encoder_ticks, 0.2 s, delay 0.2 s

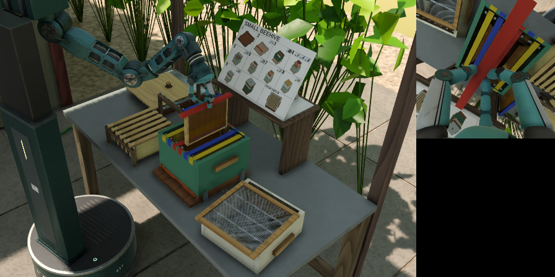R joints 61 53 82 -32 -90 -152, 294 -558 362, -5 -22 -97, 22 95 -22, 16, tips 0 -26 153, 10 6 148, -10 6 148. Torso joints 696. Base. Camera -912 -1509 1360, 63 49 -61, 62 -79 1
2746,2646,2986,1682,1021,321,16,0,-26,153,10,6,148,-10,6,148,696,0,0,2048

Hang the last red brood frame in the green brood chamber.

2745,2628,2983,1679,1042,332,1,0,-12,147,4,2,145,-5,3,145,696,0,0,2048
